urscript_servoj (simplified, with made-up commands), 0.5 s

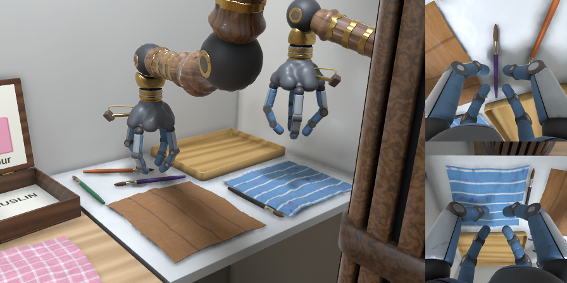R joints -8 -22 -2 127 0 -105 -35, 360 -190 177, 0 0 -100, 71 71 0, 45, tips 0 -32 179, 32 0 179, 0 32 179, -32 0 179. L joints -35 16 23 73 -6 -87 -143, 620 71 54, 0 0 -100, 91 42 0, 45, tips 0 32 179, 32 0 179, 0 -32 179, -32 0 179. Torso joints 623. Camera -353 691 516, 72 -62 -32, -64 -77 3
right: servoj([-0.1447, -0.3799, -0.0268, 2.2217, -0.0074, -1.8391, -0.6166])
right: rq_move(197)
right: set_thumb([0.000, -0.032, 0.179])
right: set_index([0.032, 0.000, 0.179])
right: set_middle([0.000, 0.032, 0.179])
right: set_ring([-0.032, 0.000, 0.179])
left: servoj([-0.6051, 0.2717, 0.4056, 1.2713, -0.1030, -1.5187, -2.4900])
left: rq_move(197)
left: set_thumb([0.000, 0.032, 0.179])
left: set_index([0.032, 0.000, 0.179])
left: set_middle([0.000, -0.032, 0.179])
left: set_ring([-0.032, 0.000, 0.179])
set_torso([0.623])

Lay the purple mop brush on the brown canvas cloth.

right: servoj([-0.1446, -0.3801, -0.0267, 2.2228, -0.0072, -1.8402, -0.6167])
right: rq_move(196)
right: set_thumb([0.000, -0.032, 0.178])
left: servoj([-0.6185, 0.2952, 0.4532, 1.1597, -0.1259, -1.4263, -2.5160])
left: rq_move(196)
